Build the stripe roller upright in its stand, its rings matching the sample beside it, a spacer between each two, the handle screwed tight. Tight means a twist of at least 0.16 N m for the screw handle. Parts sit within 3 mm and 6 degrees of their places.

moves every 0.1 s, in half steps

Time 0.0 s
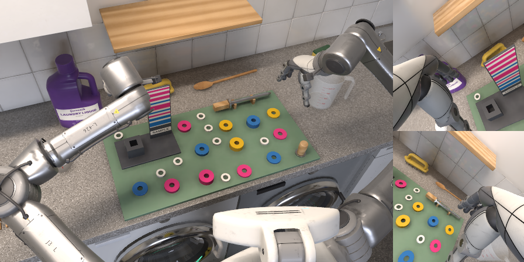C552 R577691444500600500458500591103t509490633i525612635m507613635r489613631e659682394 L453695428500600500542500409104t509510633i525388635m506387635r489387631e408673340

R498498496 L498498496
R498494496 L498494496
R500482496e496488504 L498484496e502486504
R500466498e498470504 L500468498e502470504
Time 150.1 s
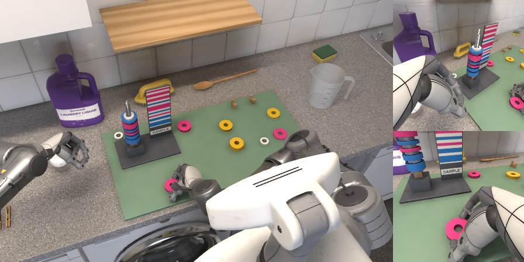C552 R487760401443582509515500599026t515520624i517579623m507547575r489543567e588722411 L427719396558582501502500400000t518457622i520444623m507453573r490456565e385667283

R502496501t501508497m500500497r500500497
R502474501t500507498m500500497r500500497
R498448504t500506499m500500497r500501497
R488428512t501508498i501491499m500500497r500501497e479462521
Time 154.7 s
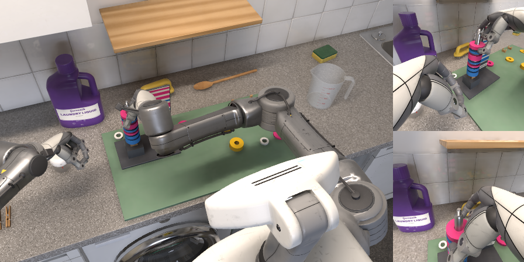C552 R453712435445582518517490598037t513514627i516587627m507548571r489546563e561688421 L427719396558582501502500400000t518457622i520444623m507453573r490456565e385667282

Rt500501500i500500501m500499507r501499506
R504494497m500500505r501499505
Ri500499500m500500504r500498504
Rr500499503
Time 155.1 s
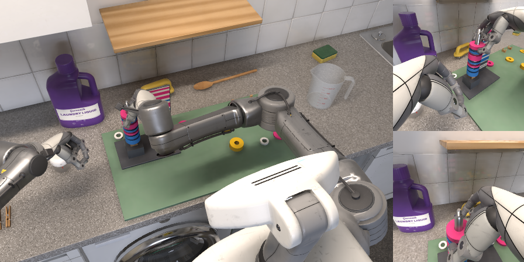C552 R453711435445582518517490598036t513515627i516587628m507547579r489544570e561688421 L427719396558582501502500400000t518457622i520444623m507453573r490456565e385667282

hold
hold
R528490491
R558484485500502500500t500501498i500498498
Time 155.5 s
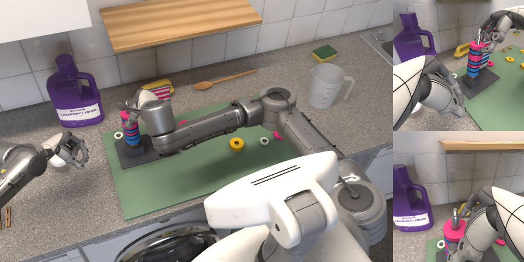C552 R456710434445582518517490598036t513515627i516587628m507547580r489544571e563688421 L427719396558582501502500400000t518457622i520444623m507453573r490456565e385667282

R586492492499506502500t501504495i500495495e562508514
R602508499499508502500t501504496e578516512
R608522506497512501500i501496498e584522509
R607532513496514500500t500502500i500495500e585526502
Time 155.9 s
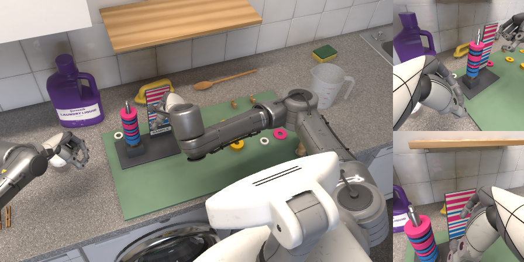C552 R477712434445581521524492597029t514518622i517581623m507547580r489544571e578691424 L427719396558582501502500400000t518457622i520444623m507453573r490456565e385667282

R605538516496514500500t500502500e588528497
R605538516498514499500t500502500i500498500e591524494
R605538516498514499500t500503500e591520490
R605536516497516501500t500503500e593516486
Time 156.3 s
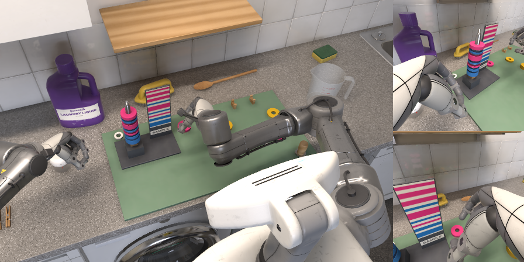C552 R495719437447581524532493594025t515521622i517578624m507547580r489544571e598696422 L427719396558582501502500400000t518457622i520444623m507453573r490456565e385667282

R605538516497516501500e593514482
R607538517497514501500i500498499e595510476
R605536516496514500500t500501500i500499500e595506472
R605536516496514500500e593502466
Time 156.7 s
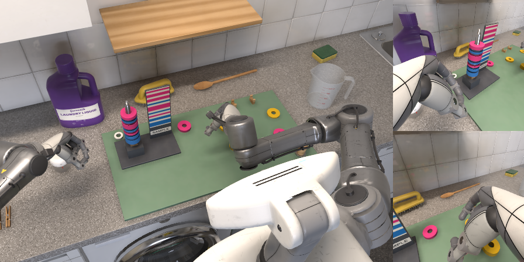C552 R520728442449581528543496590022t515523622i517577623m507547580r489544571e618698417 L427719396558582501502500400000t518457622i520444623m507453573r490456565e385667282

R603536515497514501500e590498463
R603536515498514499500i500501500e587492461
R602536517498516499500e586488459
R602536517497514501500e583478455
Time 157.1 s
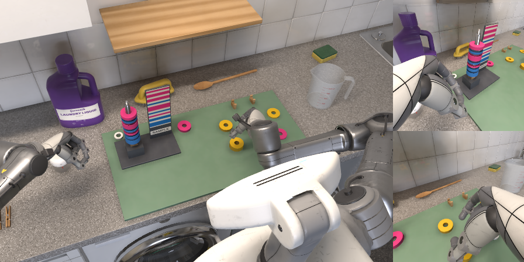C552 R539735445452582532551497586022t515523623i517578623m507547580r489544571e638697408 L427719396558582501502500400000t518457622i520444623m507453573r490456565e385667282

R603536515497514501500e579472453
R601536514497514501500
R595544514497514501500
R584554513499512502500
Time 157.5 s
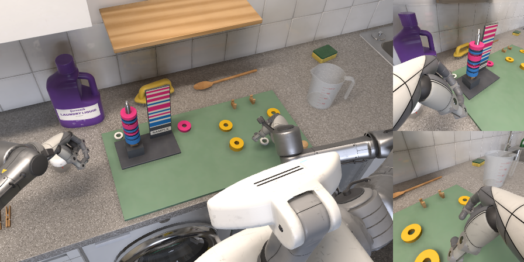C552 R563745449454582535561500580022t515523623i517578623m507547580r489544571e654691397 L428719396558582501502500400000t518457622i520444623m507453573r490456565e385667283

R554558508500508500500
R523552502e502518492
R505532498
R501510498
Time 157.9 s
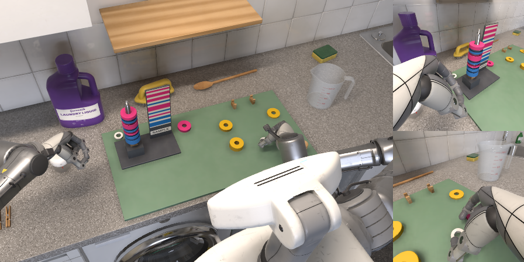C552 R568754450455582536562500578022t515523623i517578623m507547580r489544571e657693394 L428719396558582501502500400000t518457622i520444623m507453573r490456565e385667283

hold
hold
hold
hold
R498498499
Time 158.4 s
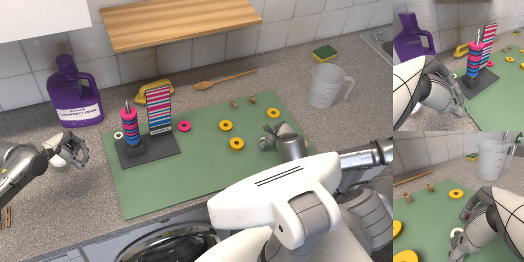C552 R568755449455582536563500578022t515523623i517578623m507547580r489544571e657694394 L428719396558582501502500400000t518457622i520444623m507453573r490456565e385667283

hold
R498498499
hold
hold
hold
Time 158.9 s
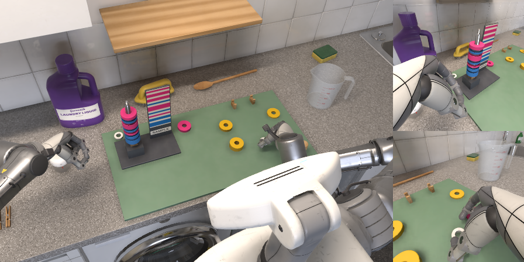C552 R567755450455582536563500578022t515523623i517578623m507547580r489544571e657694394 L428719396558582501502500400000t518457622i520444623m507453573r490456565e385667283

R501516498e496524494 Li500502499
R501530498t500502500i500498500e498544486
R503524499t501505500i501495500
R503510499t501505500
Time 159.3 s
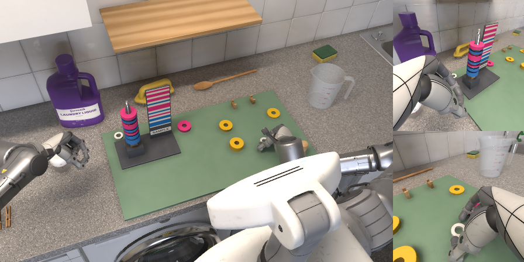C552 R567759450455582536562500578019t515525623i517576623m507547580r489544571e657699392 L428719396558582501502500400000t518457622i520444623m507453573r490456565e385667283

Rt501505500i501495500
Rt501505500i500495500
Rt501505500i500495500
Rt501505500i500495500
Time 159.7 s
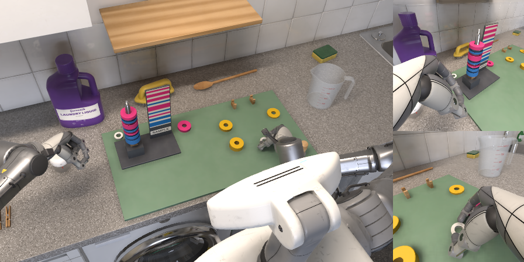C552 R567759450455582536562500578012t516530623i518571624m507546580r489544571e657700392 L428719396558582501502500400000t518457622i520444623m507453573r490456565e385667283

Rt500503499i500498499
R501500498t501506498i501495498m500501498r500500498
Rt501509497i502492496m500500496r500500497
Rt501509497r500500497
R499486497t501509497i501491496m500500497r500500497
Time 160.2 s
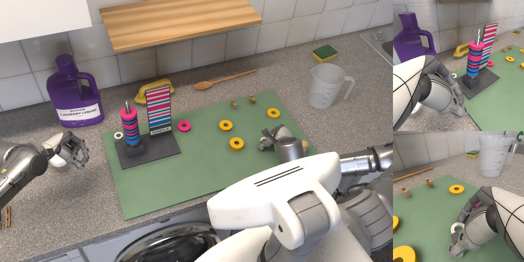C552 R567759450455582536563500578011t516531623i519571624m507547576r489544568e657700392 L428719396558582501502500400000t518457622i520444623m507453573r490456565e385667283

R495460497t501509497m500500497r500500497
R477440493500498500500t501507498i501493498m500500497r500500497
R450434490500494500500t501505499i501495499m500500497r500500497
R425436485500490500500i501495498m500500497r500501497e454504542
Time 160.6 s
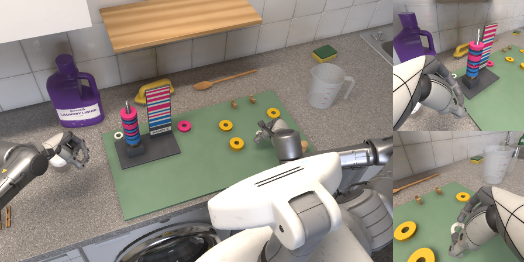C552 R562749449454582535561500579011t516531623i518571624m507547573r489544565e655698395 L428719396558582501502500400000t518457622i520444623m507453573r490456565e385667283

R415442484500488500500m500501498e439508549
R411444483500488500500r500501500e430512551
R409444482500488500500m500501501e423514550
R409444482500488500500e419508550
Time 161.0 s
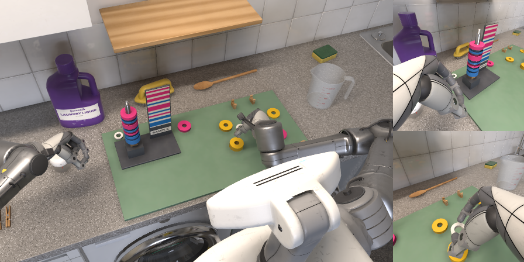C552 R543737446452582531554500584012t516531623i518571624m507548571r489545564e641700405 L427719396558582501502500400000t518457622i520444623m507453573r490456565e385667283

R409444482500488500500e415502549
R409444482500488500500e413498545
R409442482499488502500e410494542
R409444482499488502500e411490538
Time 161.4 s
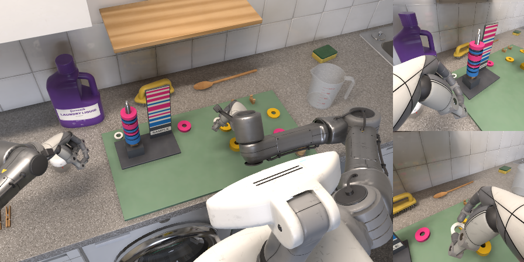C552 R521724441449582526546500589012t516531623i518571624m507548572r489545564e623699415 L427719396558582501502500400000t518457622i520444623m507453573r490456565e385667283

R411444483500488500500e409484534
R411444483500488500500t501507498i501494498m500500499r500500499e409480530
R411444483500488500500i501493498m500500498r500501498e408478526
R411444483500488500500t501508497i501492497m500500497e408474521
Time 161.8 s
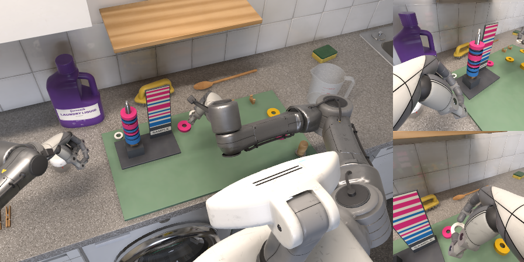C552 R501713438447582521538500593012t516531623i518571624m507548571r489546562e603695422 L427719396558582501502500400000t518457622i520444623m507453573r490456565e385667282

R414444482502488501500t501509497m500500497r500501498e411470516
R412442481501488503500t501509497i501491496e415470511
R411442483499488502500t501509497e415468507
R411444483499488502500t501509497e417462503
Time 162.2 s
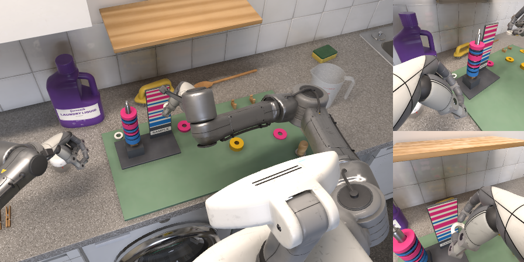C552 R481701435446582517530500595012t516531623i518571624m507548568r489546561e584688425 L427719396558582501502500400000t518457622i520444623m507453573r490456565e385667282

R411444483501488503500
R410454489502486501500
R405470500502486501500
R414486508501488503500e437480488
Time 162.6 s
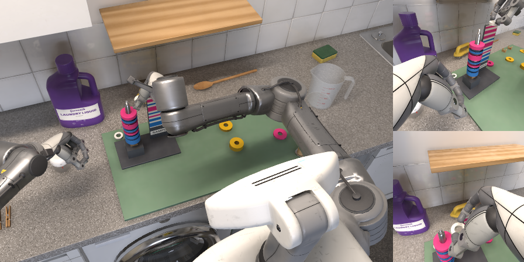C552 R460693433445582512520500598012t516531623i518571624m507548568r489546561e566681423 L427719396558582501502500400000t518457622i520444623m507453573r490456565e385667282

R432502512501492503500
R459506512
R486502507501498503500
hold
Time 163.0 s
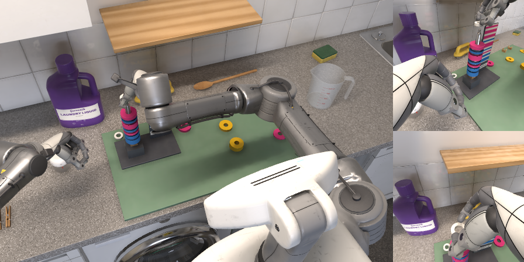C552 R452694435444582510518500598012t516531623i518571624m507548568r489546561e559679422 L427719396558582501502500400000t518457622i520444623m507453573r490456565e385667282

Rt501507498i501493498r500500499
Rt501505499i501495499m500500501r500500501
Rm500500502r500499502
R504500500m500500503
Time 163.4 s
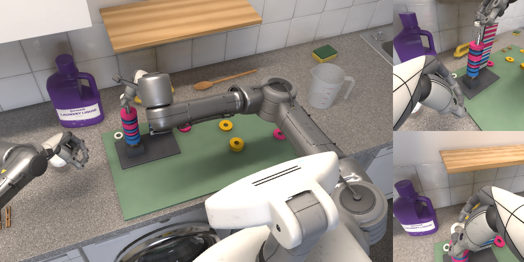C552 R452694435443582510517500598012t516531623i518571624m507548570r489546562e560680422 L427719396558582501502500400000t518457622i520444623m507453573r490456565e385667282

Ri500495498r500499502
hold
R505498498
hold
hold
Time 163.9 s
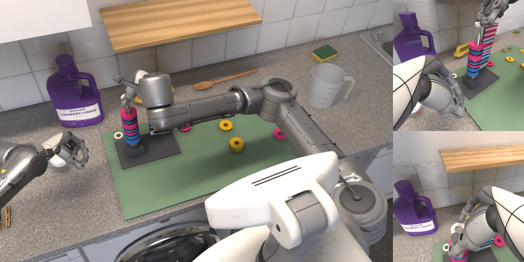C552 R453694435443582510517500598012t516531623i518571624m507548571r489545563e560680422 L427719396558582501502500400000t518457622i520444623m507453573r490456565e385667282

R502512496
R503528495
R502538496
R503542499t501504499i501496498
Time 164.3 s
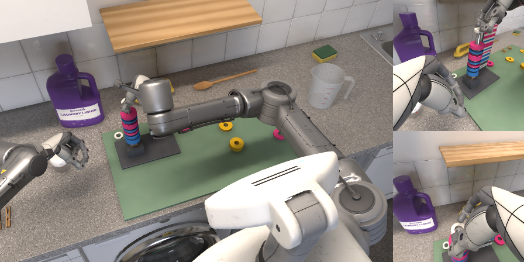C552 R453699435444582510517500598012t516531623i518571624m507548571r489545563e560684422 L427719396558582501502500400000t518457622i520444623m507453573r490456565e385667282

R503542499t500501500i500499500e505520498
R504540497t500499500i500501500
R505524498
R505510498t500498500i500502500
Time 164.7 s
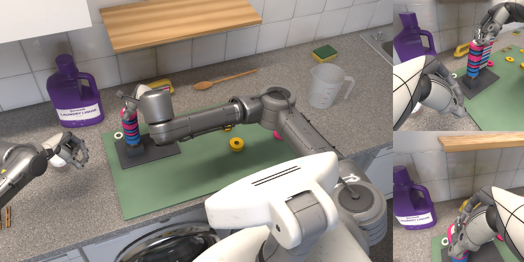C552 R453707435444582510517500598013t516531623i518571624m507548571r489545563e562688421 L427719396558582501502500400000t518457622i520444623m507453573r490456565e385667282

R503500499t499496500i499503500m500499504r500499503
Rt499494499i499506499m500499506r500499505
Rm500500506r500499506
Rm500500504
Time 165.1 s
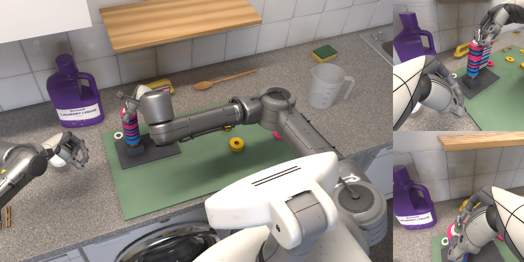C552 R453708435443582510517500598021t515525622i517577624m507547577r489544568e562688421 L427719396558582501502500400000t518457622i520444623m507453573r490456565e385667282

Rm500500503r500500503
hold
hold
R505496498
hold
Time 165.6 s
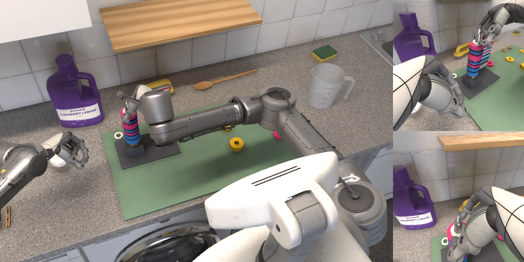C552 R453707435443582510517500598022t515524622i517578623m507547580r489544571e562688421 L427719396558582501502500400000t518457622i520444623m507453573r490456565e385667282

hold
hold
R522482495
R545468493t500498500i500502500
R570470491t499494500i499505500
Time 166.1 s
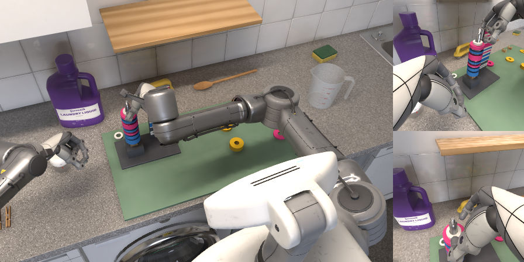C552 R457704434443582510517500598023t515524622i517578623m507547580r489544571e565687422 L427719396558582501502500400000t518457622i520444623m507453573r490456565e385667282

R587490490t498491504i499508504e567502514
R591522494t498493505i499507505e582520510
R588548501i500504503e587534503
R585564511498498499500t500499501e590540496
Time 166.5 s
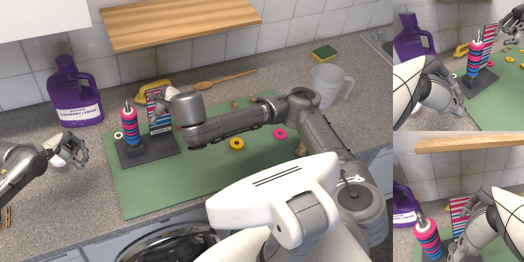C552 R475708433443581510517500598036t513515627i516587628m507547580r489544571e582691424 L427719396558582501502500400000t518457622i520444623m507453573r490456565e385667282

R578568523e590538492
R566568542e583534488
R552568560e570528487
R538570569e555524486
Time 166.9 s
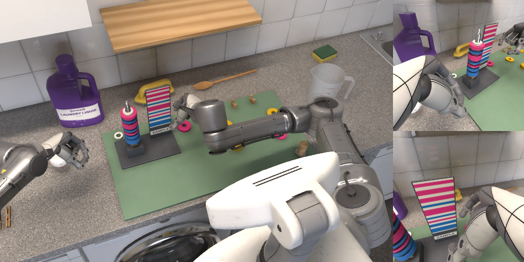C552 R488722441443582509516500599036t513515626i516587628m507547580r489544571e599698422 L427719396558582501502500400000t518457622i520444623m507453573r490456565e385667282

R530570572500498500500
R524572571
R521574572
R519578564e510528487
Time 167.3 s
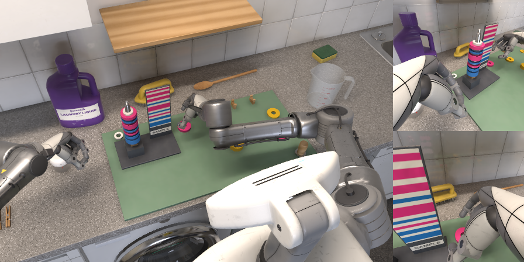C552 R493738457444582508515501599036t513515626i516587628m507547580r489544571e607703419 L427719396558582501502500400000t518457622i520444623m507453573r490456565e385667282

R516580552e503530488
R511570529e498534486
R505556509e493532488
R502530501
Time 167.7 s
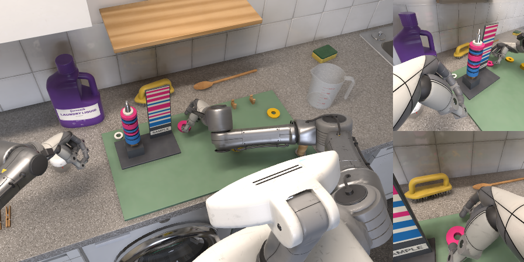C552 R495752464444582508515501599036t513515626i516587628m507547580r489544571e607709416 L427719396558582501502500400000t518457622i520444623m507453573r490456565e385667282

R501510498
R501498498
hold
hold
hold
R501498498
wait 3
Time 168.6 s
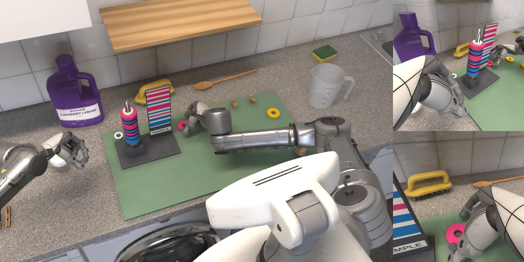C552 R495754464443582509516500599036t513515626i516587628m507547580r489544571e607710416 L427719396558582501502500400000t518457622i520444623m507453573r490456565e385667282

R501516498
R501530498t500502498i500498498
R503526499t501505496i500495496
R504510502i500495496
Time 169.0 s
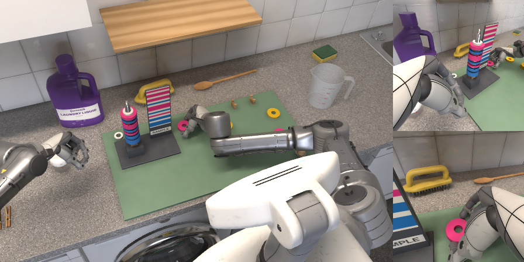C552 R495759464443582509515500599032t514517625i516584626m507547580r489544571e606713414 L427719396558582501502500400000t518457622i520444623m507453573r490456565e385667282

R503502499i501496498
R503502499t500500501i500501500
Rt499500503i500498500r500500499
Rt500504502i501495499m500500497r500500497
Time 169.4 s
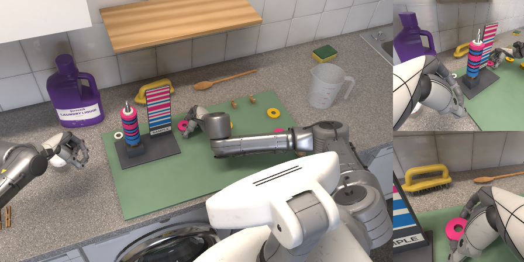C552 R495760464443582509516500599030t514518623i517582624m507547580r489544571e606713414 L427719396558582501502500400000t518457622i520444623m507453573r490456565e385667282

Rt500507500i501491498
R501500498t500507499m500500496r500500497
Rt501508497i501493498m500500497r500500497
Rt501509497m500500497r500500497
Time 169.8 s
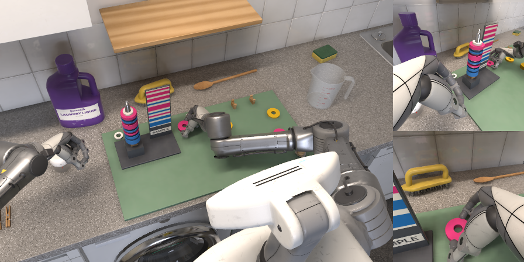C552 R495760464443582509516500599027t514519624i517579623m507547575r489544567e606713414 L427719396558582501502500400000t518457622i520444623m507453573r490456565e385667282

R503494499t501508497m500500497r500500497
R504470497t500507498i501493499m500500497r500501497
R503442493t500507499m500500497r500501497e502468514
R502418472t500508498i501492498m500500497r500501497e505458518
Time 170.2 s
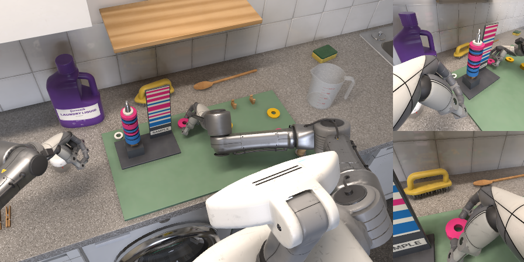C552 R495756464443582509516500599025t515521622i517578623m507547572r489545564e607710415 L427719396558582501502500400000t518457622i520444623m507453573r490456565e385667282

R503406451e505458518
R499402440t501508498i501492498m500501497r500501498e499460517
R493402435e487460518
R484402435e474460519
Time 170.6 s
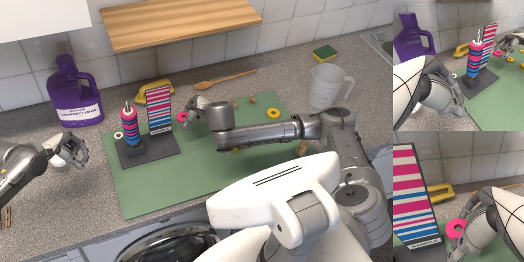C552 R494734452443582509516500599025t515521622i517577623m507548568r489546560e608702419 L427719396558582501502500400000t518457622i520444623m507453573r490456565e385667282

R477404436e458460520
R466406440e446458521
R458408443500502500500e431458521
R445408452e416454518
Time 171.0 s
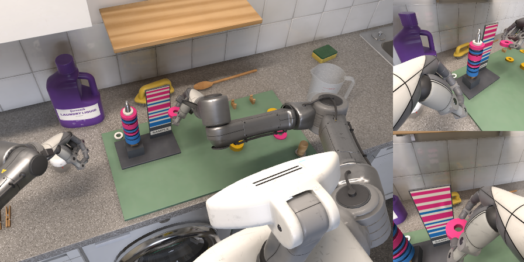C552 R488715440443581510517500599025t515522622i517577623m507548568r489546560e598693423 L427719396558582501502500400000t518457622i520444623m507453573r490456565e385667282

R436410463e407450514
R426412479e407446509
R421420489
R412440499
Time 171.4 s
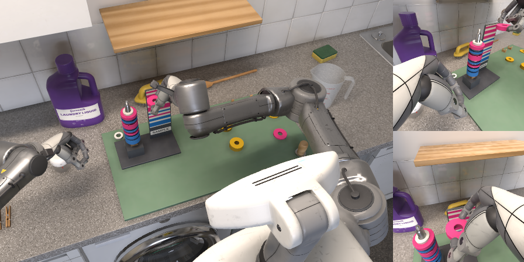C552 R472697435443582510517500599025t515522622i517577623m507548568r489546560e578683425 L427719396558582501502500400000t518457622i520444623m507453573r490456565e385667282

R407464501500500500500
R418488497500502500500e419484484
R437504493e441492485
R469506495
